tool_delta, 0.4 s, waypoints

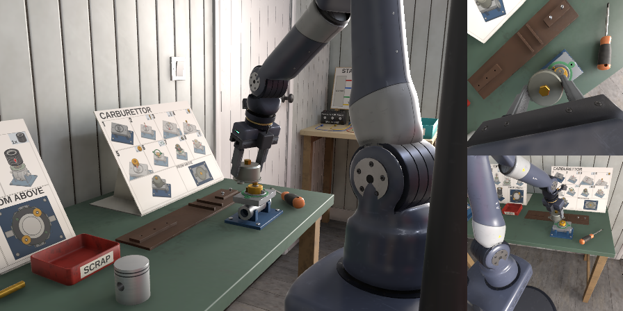R 33 244 996, -20 95 26, 80 0 60, 63. Base. Camera 382, 0 21 98, 100 0 0

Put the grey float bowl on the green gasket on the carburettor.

R509537508495501513494 B501500500
